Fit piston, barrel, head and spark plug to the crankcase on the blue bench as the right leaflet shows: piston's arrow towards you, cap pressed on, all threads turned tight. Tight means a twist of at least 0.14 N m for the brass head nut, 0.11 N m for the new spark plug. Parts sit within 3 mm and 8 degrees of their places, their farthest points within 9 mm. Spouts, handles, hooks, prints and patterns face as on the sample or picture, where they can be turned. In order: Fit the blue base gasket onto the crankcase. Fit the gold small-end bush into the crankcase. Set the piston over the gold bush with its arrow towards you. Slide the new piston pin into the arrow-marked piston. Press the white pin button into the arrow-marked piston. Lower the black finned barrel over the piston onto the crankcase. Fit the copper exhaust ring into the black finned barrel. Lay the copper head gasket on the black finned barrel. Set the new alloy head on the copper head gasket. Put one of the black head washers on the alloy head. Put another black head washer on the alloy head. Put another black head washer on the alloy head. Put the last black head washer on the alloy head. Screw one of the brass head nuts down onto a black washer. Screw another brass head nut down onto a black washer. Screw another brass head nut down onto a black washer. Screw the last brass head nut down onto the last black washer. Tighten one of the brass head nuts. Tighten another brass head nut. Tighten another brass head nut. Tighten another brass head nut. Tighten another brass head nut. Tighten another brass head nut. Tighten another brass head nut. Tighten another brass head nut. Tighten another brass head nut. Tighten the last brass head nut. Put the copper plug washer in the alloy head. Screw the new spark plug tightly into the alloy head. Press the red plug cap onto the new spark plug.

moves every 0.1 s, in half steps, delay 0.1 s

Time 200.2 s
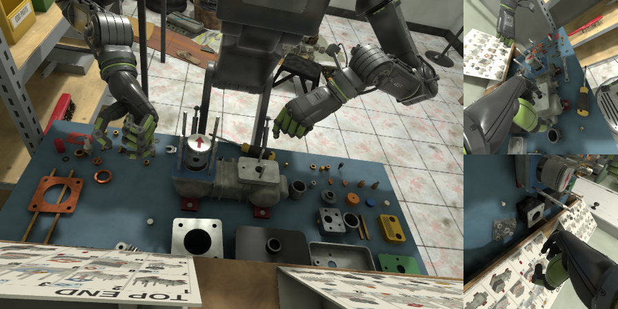C547 R466608337472543414593535487014t517526606i518567608m506543574r490540566l479539560e422597441 L555620380500600501595499531039t515490624i515416625m507457574r490460566l479461560e640598420

R520560496535530469500
R520560496537530468500
R518560497536528466500
R518560497536528466500
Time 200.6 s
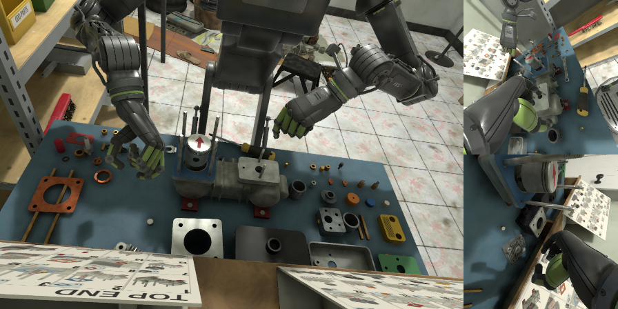C547 R470621336469568434595519475014t517526606i518567608m506543574r490540566l479539560e429603436 L555620380500600501595499531039t515490624i515416625m507457574r490460566l479461560e640598420

R517560495537530468500
R517562495535530469500
R515562495535530469500
R513562495535530469500
